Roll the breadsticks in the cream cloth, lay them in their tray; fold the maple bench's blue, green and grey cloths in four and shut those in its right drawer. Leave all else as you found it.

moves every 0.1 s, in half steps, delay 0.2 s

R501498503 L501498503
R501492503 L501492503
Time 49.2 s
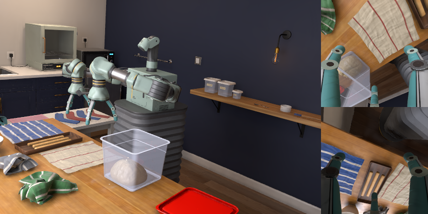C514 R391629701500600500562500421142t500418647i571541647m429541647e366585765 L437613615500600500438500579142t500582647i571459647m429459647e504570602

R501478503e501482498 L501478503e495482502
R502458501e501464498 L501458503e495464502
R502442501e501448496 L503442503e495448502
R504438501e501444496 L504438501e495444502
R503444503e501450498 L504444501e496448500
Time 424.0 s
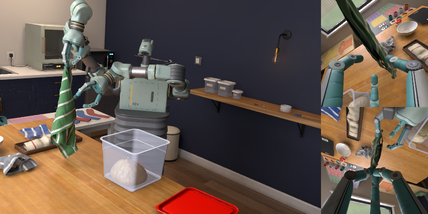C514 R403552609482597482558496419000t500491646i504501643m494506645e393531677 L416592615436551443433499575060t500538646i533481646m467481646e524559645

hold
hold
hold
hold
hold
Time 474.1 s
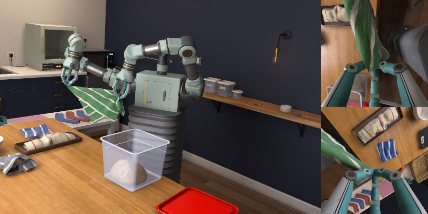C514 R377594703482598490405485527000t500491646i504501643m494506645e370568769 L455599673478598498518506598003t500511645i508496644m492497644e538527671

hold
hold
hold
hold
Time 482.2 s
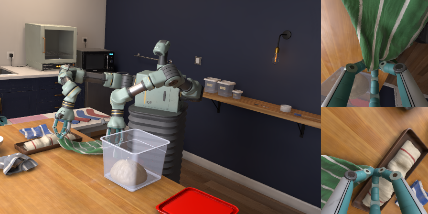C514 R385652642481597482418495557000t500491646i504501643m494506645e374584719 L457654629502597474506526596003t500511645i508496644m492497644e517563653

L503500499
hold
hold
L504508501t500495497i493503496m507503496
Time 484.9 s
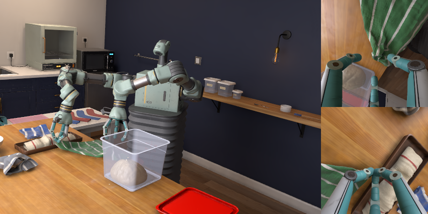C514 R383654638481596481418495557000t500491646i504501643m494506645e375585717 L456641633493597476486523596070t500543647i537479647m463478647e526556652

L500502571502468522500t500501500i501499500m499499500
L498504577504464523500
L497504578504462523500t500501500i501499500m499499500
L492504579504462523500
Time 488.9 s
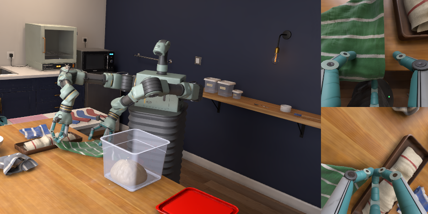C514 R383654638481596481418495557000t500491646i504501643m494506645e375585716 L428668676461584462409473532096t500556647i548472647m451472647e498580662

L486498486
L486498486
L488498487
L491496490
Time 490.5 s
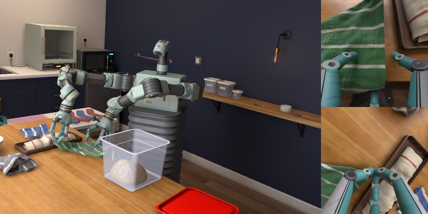C514 R383654638481596481418495557000t500491646i504501643m494506645e375585716 L425667673462584462409473532087t500551647i544474647m455474647e498581662

L507490505t500491499i489507498m514508498
L507490505503500499500t500495500i497502500m499500500
L507488503501500498500t500498500i497501500m504503500
L507490505501500498500t500495500i494503500m509505499
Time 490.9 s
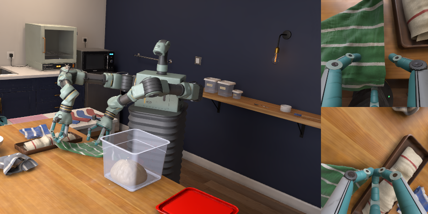C514 R383654638481596481418495557000t500491646i504501643m494506645e375585716 L425666673463585463409474531068t500542646i534481646m462478646e498580662

L507490505501500498500t500494500i492504499m510506499
L507490505m508505499
L505488504501500498500t500495500i495503499m508505499
L505488504t500495499i496503499m508505498
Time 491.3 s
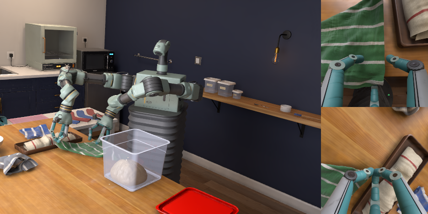C514 R383654638481596481418495557000t500491646i504501643m494506645e375585716 L426665674464586464408475531057t500537646i529483646m466480646e498579662

L505490504503500499500t500495499i496503499m508505498
L505492504503500497500i496502500m508504499
L505494504504500495500t500497500m508504499
L506496502504500495500t500497500i497501500m507504499
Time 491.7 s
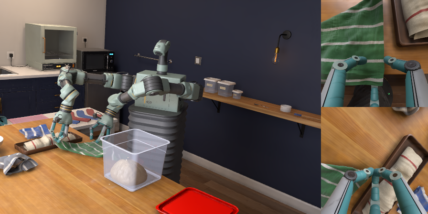C514 R383654638481596481418495557000t500491646i504501643m494506645e375585716 L427664675465587465408475531047t500532645i524486644m470483646e499578662

L506496502506500496500t500497500i497502500m507504499
L506498502506500496500t500497500m507504499
L505498504507500494500t500497500i497502500
L505498504505500493500t500497500m507504498
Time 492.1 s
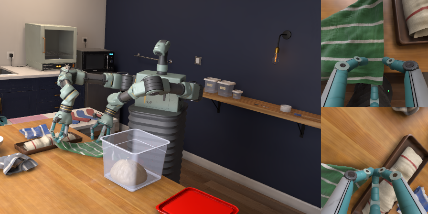C514 R383654638481596481418495557000t500491646i504501643m494506645e375585716 L427664675467588467408477530039t500528645i521488645m473485646e499578661

L505498504505500493500t500497500i497502499m507504498
L505498504505500493500i497502499
L505498504507500494500t500497500m505503499
L505498504507500494500i498501500
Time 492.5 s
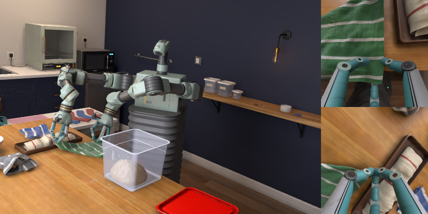C514 R383654638481596481418495557000t500491646i504501643m494506645e375585716 L428664676470591470407479530030t500524645i518490644m478488645e499578661

L507496505506500496500t500498500i498501500m504502499
L507496505504500495500t500498499i498501500m504502499
L507498505504500495500t500498500i498501500
L507498505504500495500t500497499i497502499m504502499
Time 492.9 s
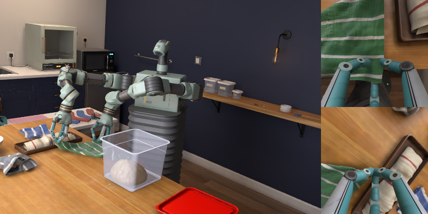C514 R383654638481596481418495557000t500491646i504501643m494506645e375585716 L428664676473593473406481529024t500522645i515491644m482490644e499578661

L506498507504500495500t500496499i496502499m504502499
L506498507504500495500t500496498i495503498m505503498
L507498505504500495500t500496499i495503498m505503498
L507498505t500495499i495503498m505503498
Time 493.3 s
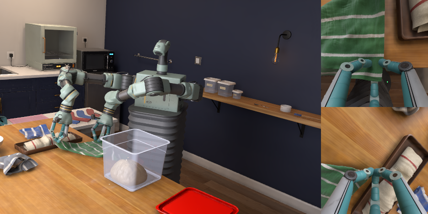C514 R383654638481596481418495557000t500491646i504501643m494506645e375585716 L429664677476594475406483529015t500518644i512493643m487492643e499579661

L507498505503500497500i495503498m505503498
L505496504503500497500t500496499i496502498
Lt500496499i495502498m505502498
Li495502498m505502498
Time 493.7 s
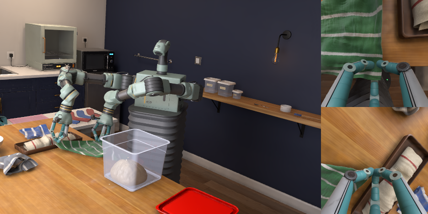C514 R383654638481596481418495557000t500491646i504501643m494506645e375585716 L429664678478595477405484528005t500513643i507496642m491495641e499579661

L504498501t500497499i494502498m506503498
Lt500496499i493503497
Lm507503497
Lt500496499i492503496m508504497
Lt500495498i491503495m509504496
R504496501 L504496501i490503495
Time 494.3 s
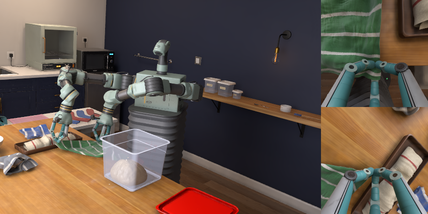C514 R383654638481596481418495557000t500491646i504501643m494506645e375585716 L430664678479595478405485528002t500510643i508498643m491496643e499579661

R504490500 L504488500t500494498i489504495m510505495
R508484497 L507478498
R509476493 L508466497t500494497i489504494
R513470490 L510458496t500493497i489504494m512505494
R513464488 L511448494500502500500m512506494
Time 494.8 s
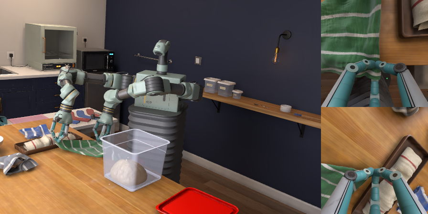C514 R384652638481596481418495557000t500491646i504501643m494506645e376584716 L430662677478595478405485528001t500509644i506499643m491496643e500577660

R516458487 L512442492i489503494
R517454485 L513436490t500493496
R517452485 L513432490500502500500t500492496i488503493m512506493
R517450485 L513430490
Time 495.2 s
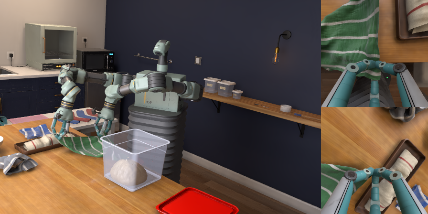C514 R386647635481596481418495557000t500491646i504501643m494506645e377581714 L431653676478595478405485529001t500509644i506500643m491496644e503571660

R517448485 L513428490498504499500
R517448485 L514430491
R517446485 L513430490
R516446487 L513430490500502500500
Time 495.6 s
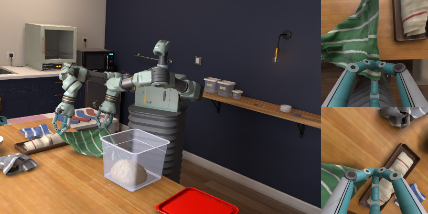C514 R388639633481596481418495557000t500491646i504501643m494506645e380577712 L433642674478595478406485530000t500509644i506500643m492496644e507564659

R516442487 L513430490501504498500
R516438487 L513426490
R517432485 L513422490501504498500
R517426485500502500500 L513418490501504498500
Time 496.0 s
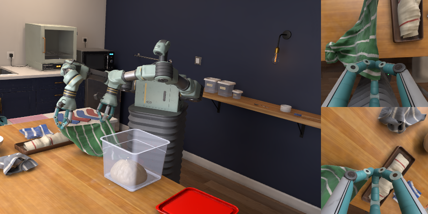C514 R390630630481596481418495557000t500491646i504501643m494506645e382572710 L435632672478595479406486532000t500509644i506500643m492496644e511558660

R517422485 L515414489501504498500
R517418485 L515412489500504496500
R517416485500502500500 L515412489500504496500
R517414485 L513412490501506496500
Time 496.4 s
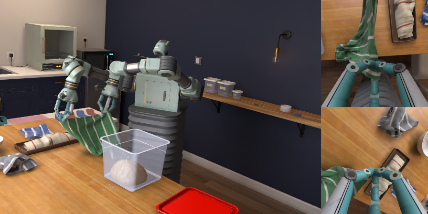C514 R392619628481596481419495558000t500491646i504501643m494506645e386566707 L436618670479596479407487534000t500509644i506500643m492496644e515550662

R516414487500502500500 L513414490501506496500
R516416487 L513416490501506496500
R516420487500502500500 L513418490501504496500
R515424489 L512422492501504496500
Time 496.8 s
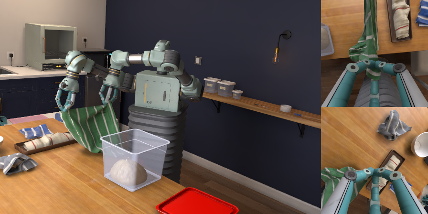C514 R395606625481596482419495559000t500491646i504501643m494506645e392558705 L438605668481596481408489537000t500509644i506500643m492496644e518544665

R513428490 L512428492501504496500
R513434490497502501500 L511436494
R512442492 L511442494501504498500
R509452493 L509452495501504498500
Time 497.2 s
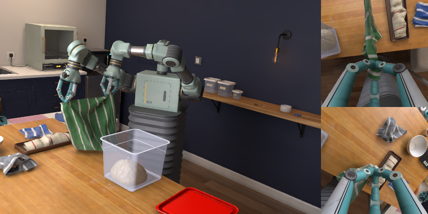C514 R396594623481596482420496560000t500491646i504501643m494506645e398552702 L440593666482597482408491539000t500509644i506500643m492496644e520539668

R509460495 L508460497
L507474498
R504484500
hold
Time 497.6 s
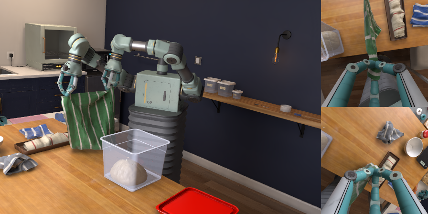C514 R397588622481596481420496560000t500491646i504501643m494506645e402549701 L440587666483597483409491540000t500509644i506500643m492496644e521536670

hold
hold
hold
hold
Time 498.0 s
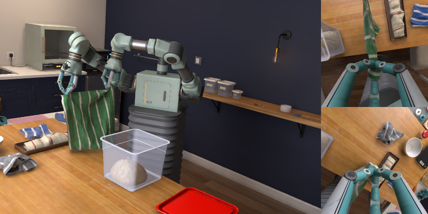C514 R397587622481596481420496560000t500491646i504501643m494506645e402548701 L441586665483597483409491540000t500509644i506500643m492496644e521536670

hold
R500494504 L500494504
R496490509 L496490509
R492484514 L492484514
R489478517 L491480518
R488474519 L488478519
R487472521499500502500 L487476521
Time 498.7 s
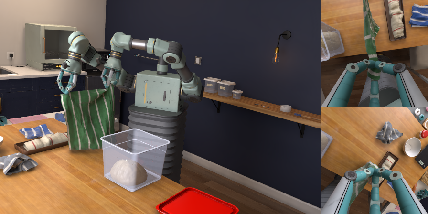C514 R396585623481596481420496560000t500491646i504501643m494506645e402548702 L439585667483597483409491540000t500509644i506500643m492496644e519535672

R486472520 L485474522
R486472520 L485474522
R486474520 L485476522
R486476518 L488478519
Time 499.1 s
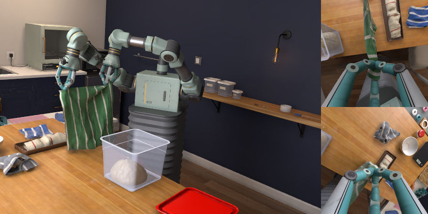C514 R393581626480596481420496560000t500491646i504501643m494506645e401546705 L436581670483597483409491540000t500509644i506500643m492496644e516534676

R489478517 L492480516
R493482512 L495484513e482508508
R496488509499500502500 L499488508e485512500
Le488512497
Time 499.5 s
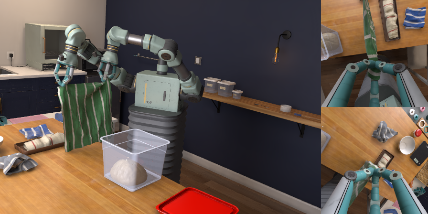C514 R391578628480596481420496560000t500491646i504501643m494506645e401544707 L434578672483597483409491540000t500509644i506500643m492496644e514533679

R503496503
L503498503
hold
hold
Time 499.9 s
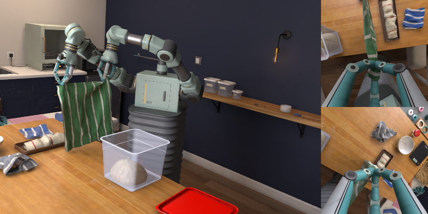C514 R390578629480596480420495560000t500491646i504501643m494506645e401544707 L433578672483597483409491540000t500509644i506500643m492496644e513534679

hold
hold
hold
hold
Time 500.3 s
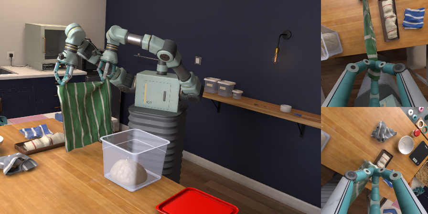C514 R390577629479596480420495560000t500491646i504501643m494506645e401544707 L433578673483597483409491540000t500509644i506500643m492496644e513534679

hold
hold
hold
hold
